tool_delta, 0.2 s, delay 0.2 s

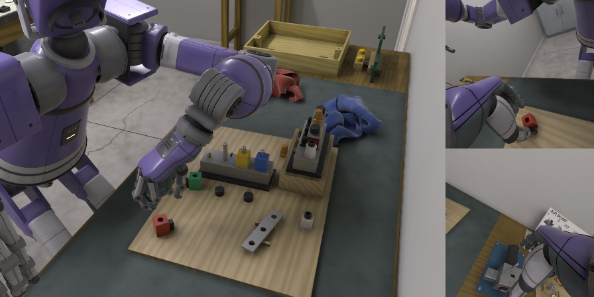R -253 355 296, 0 100 0, 84 0 -55, 96, tips 15 -12 123, 21 106 124, 4 106 125, -13 107 122. L -108 513 561, 0 100 0, 89 0 45, 37, tips 15 -20 124, 24 -73 125, 7 -73 126, -10 -40 66. Base. Camera 603, 0 58 81, 100 0 0

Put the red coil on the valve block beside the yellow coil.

R500500500500500500500 L495486520500500506499t500500500i500500500m500501500r500500500 B500500500
